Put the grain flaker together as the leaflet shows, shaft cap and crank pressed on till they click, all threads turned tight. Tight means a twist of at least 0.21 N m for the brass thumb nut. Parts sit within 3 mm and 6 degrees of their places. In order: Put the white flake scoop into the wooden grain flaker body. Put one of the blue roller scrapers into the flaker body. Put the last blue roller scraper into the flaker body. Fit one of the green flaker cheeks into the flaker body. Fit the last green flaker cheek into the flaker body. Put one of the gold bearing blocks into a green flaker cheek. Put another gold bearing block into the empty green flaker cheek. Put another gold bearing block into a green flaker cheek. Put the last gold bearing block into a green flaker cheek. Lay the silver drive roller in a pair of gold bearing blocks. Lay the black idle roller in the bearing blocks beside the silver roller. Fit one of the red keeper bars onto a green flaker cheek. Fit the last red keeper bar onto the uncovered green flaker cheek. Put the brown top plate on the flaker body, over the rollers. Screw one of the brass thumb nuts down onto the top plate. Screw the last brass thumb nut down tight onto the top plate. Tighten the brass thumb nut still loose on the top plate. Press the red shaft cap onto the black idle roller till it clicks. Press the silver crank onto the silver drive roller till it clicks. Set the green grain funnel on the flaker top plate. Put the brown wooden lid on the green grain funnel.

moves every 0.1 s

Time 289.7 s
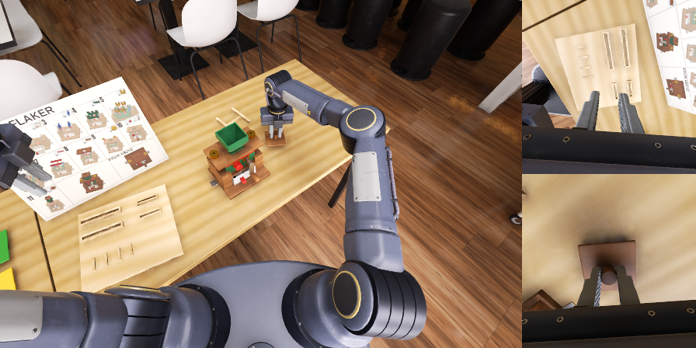C557 R511678406501600500600499509020e555603343 L382613313500600500484500599025e417533245

R500467499
R500453499
R501449499
R501444500
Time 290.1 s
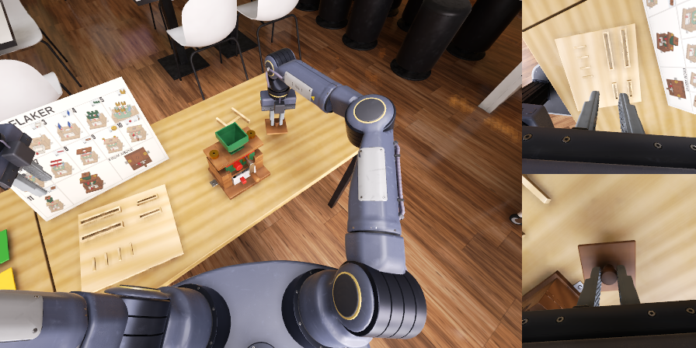C557 R511658406501600500600499509020e555595342 L382613313500600500484500599025e417533245

R499445498
R495446494500498500500
R491450489500496500500
R482457480500492500500
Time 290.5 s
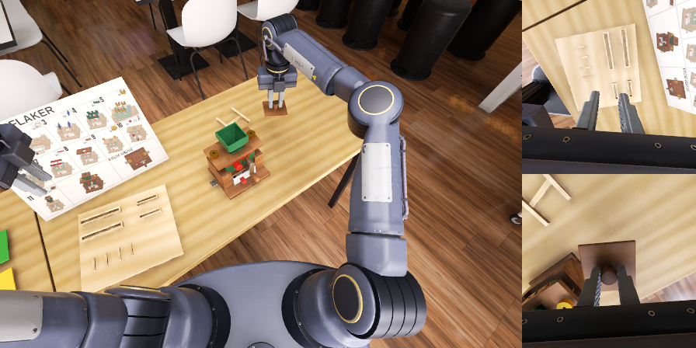C557 R508636403500600500599500513020e553584339 L382613313500600500484500599025e417533245

R473468472499488500500
R466479465499485500500
R463487462500484500500
R463491462500484499500
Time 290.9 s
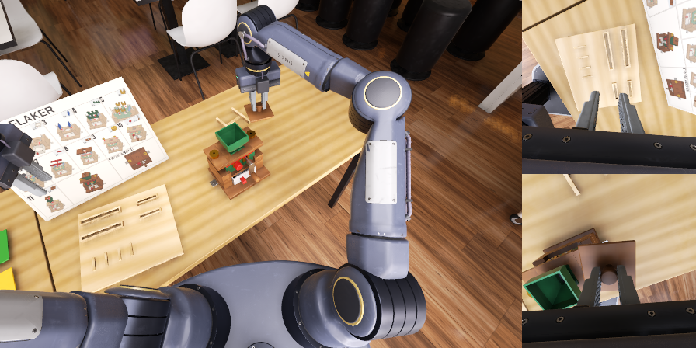C557 R494628388501600500594499535020e551577336 L382613313501600500484500599025e417533245

R462491462499483500500e486489495
R463491462499484500500
R465493463499485500500
R473501472499488500500
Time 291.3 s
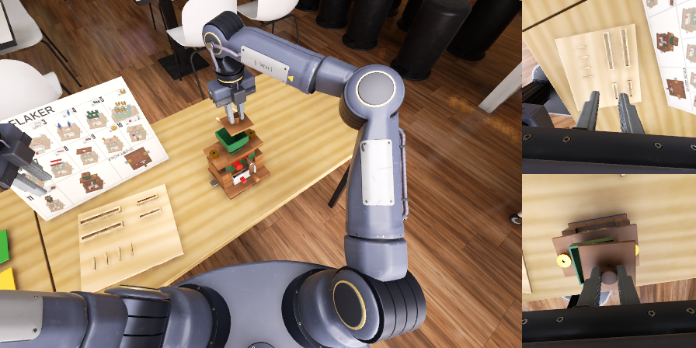C557 R478625374502600499584499555020e545573334 L382613313501600500484500599025e417533245

R484509483500492500500
R493509492
hold
hold
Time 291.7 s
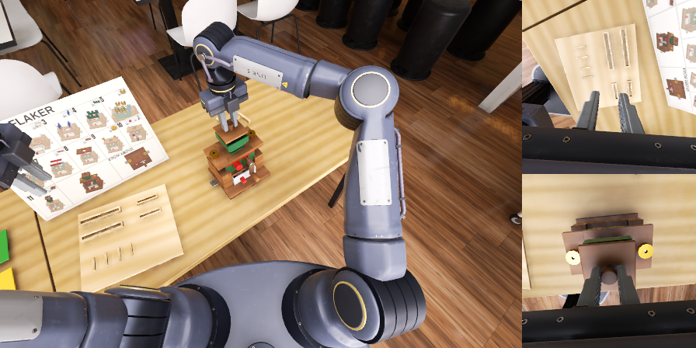C557 R475628371502600499581499559020e543574335 L382613313501600500484500599025e417533245

hold
R501499499
hold
R501500499
R502503499500499500500
R502505499
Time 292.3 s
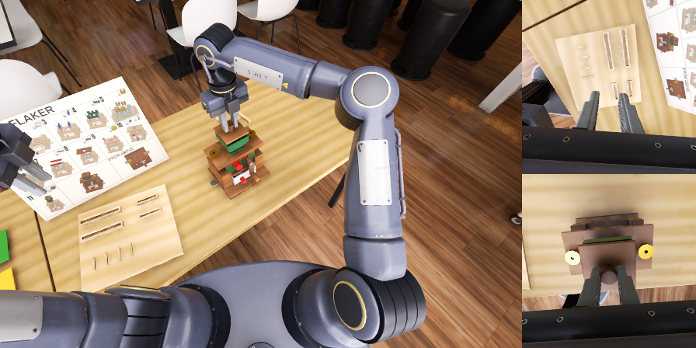C557 R475629371502600499580499559020e544574335 L382613313501600500484500599025e417533245

R502506499
R501506499
R501505500
R501503500
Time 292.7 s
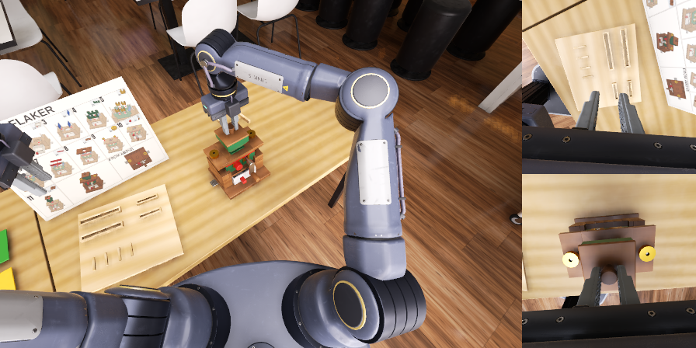C557 R475632371502600499580499560020e544575335 L382613313501600500484500599025e417533245

R501501499
hold
hold
R501500499500500500511
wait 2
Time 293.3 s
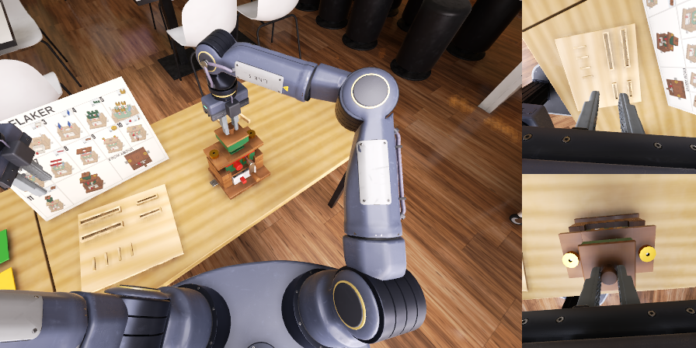C557 R475632371502600499580499560020e544575335 L382613313501600500484500599025e417533245

hold
R501498499
R501491499
R502482499
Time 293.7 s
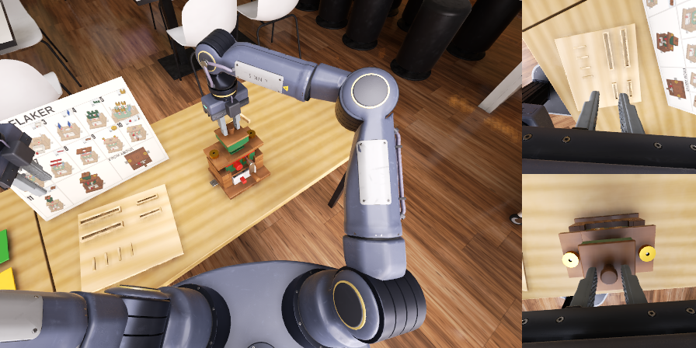C557 R475631371502600499580499560031e544575335 L382613313501600500484500599025e417533245

R509476501500503500500
R518476503500506500500
R532483507500512500500
R543490509500516501500
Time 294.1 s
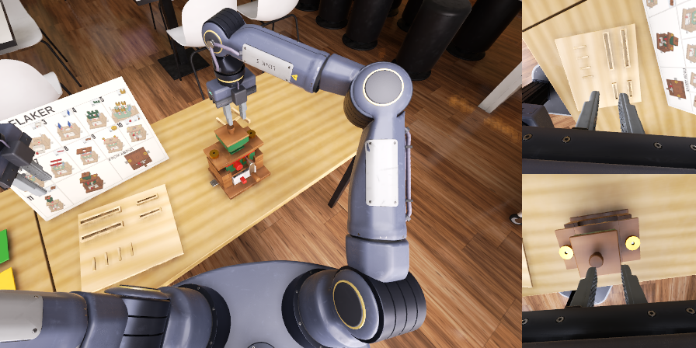C557 R480623372502600499584499555031e549571333 L382613313501600500484500599025e417533245

R549495511500518500500
R549496511501518500500
R549496510501519500500
R550495510500519500500
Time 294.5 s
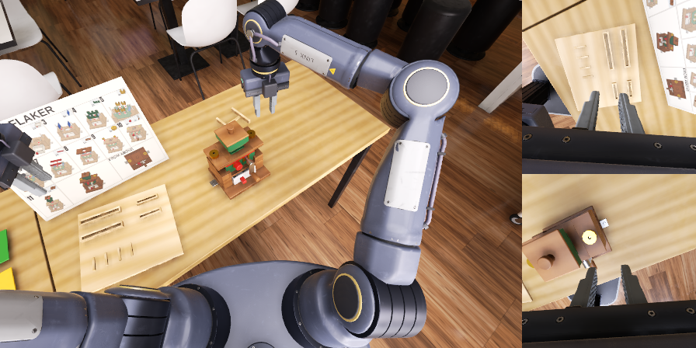C557 R502620377501600500596499527031e563567329 L382613313501600500484500599025e417533245

R549495510500519500500
R547495510500518500500
R539496508501514500500
R530497506501511500500
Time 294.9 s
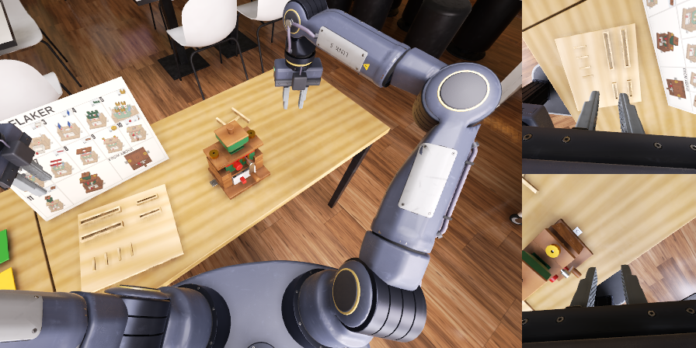C557 R521619382500600499600500503031e573565324 L382613313500600500484500599025e416533245

R517498503500506500500
hold
R500499499500500500500
R500499499
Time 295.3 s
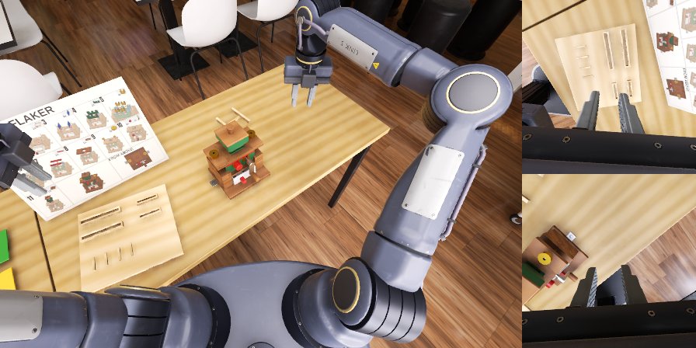C557 R526618383500600499600500497031e575565323 L382613313500600500484500599025e416533245

hold
hold
hold
hold
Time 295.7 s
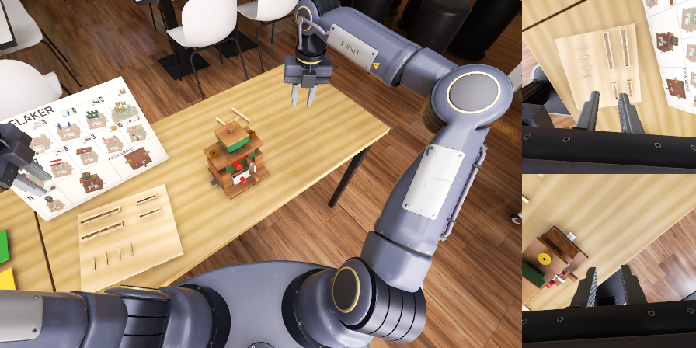C557 R526618383500600500600500497031e575565323 L382613313500600500484500599025e417533245

hold
hold
hold
hold
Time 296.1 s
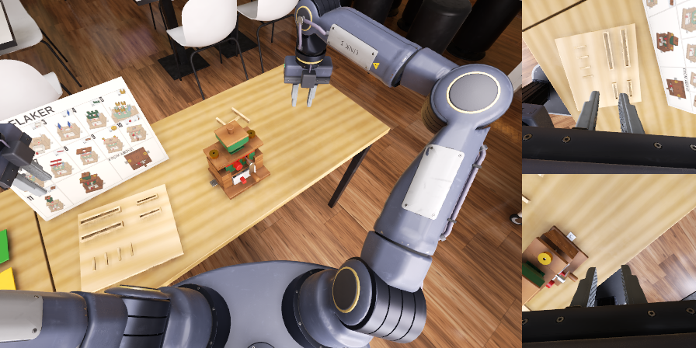C557 R526618383500600500600500497031e575565323 L382613313500600500484500599025e417533245

done
